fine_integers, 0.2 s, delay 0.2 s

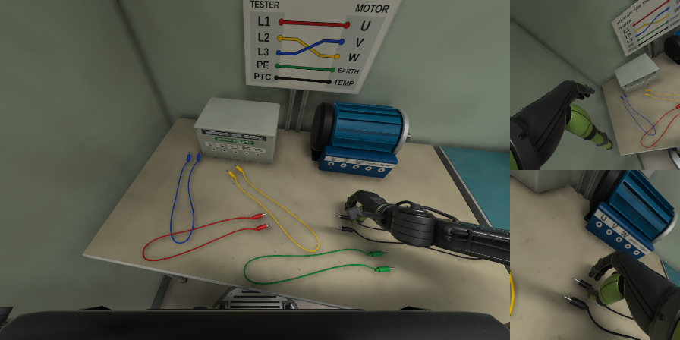R 353 -307 35, 5 7 -100, 98 -18 4, 21, tips 15 29 124, 24 64 126, 6 64 126, -10 40 66, -22 39 60. L 327 274 628, 0 0 -100, -100 0 0, 96, tips 15 12 123, 21 -106 124, 4 -106 125, -13 -107 122, -28 -104 102. Base. Head 0 52. Camera 96 -1 584, 62 0 -78, 0 -100 0
35292,-30655,3522,-23925,-20056,-1293,2061,1513,2869,12439,2366,6426,12585,635,6434,12556,-977,4001,6613,-2159,3926,5966,32661,27367,62756,22224,-22194,20,9600,1504,1197,12309,2111,-10564,12424,400,-10618,12530,-1256,-10691,12154,-2815,-10436,10223,0,0,0,7,9014

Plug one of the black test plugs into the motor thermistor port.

35379,-30580,2532,-23935,-20049,-1291,2079,1507,2855,12440,2363,6484,12563,628,6420,12550,-1064,4011,6629,-2070,3921,5919,32666,27366,62754,22221,-22191,15,9600,1503,1196,12309,2112,-10564,12424,400,-10618,12530,-1257,-10692,12154,-2816,-10436,10223,7,10,1,11,9008
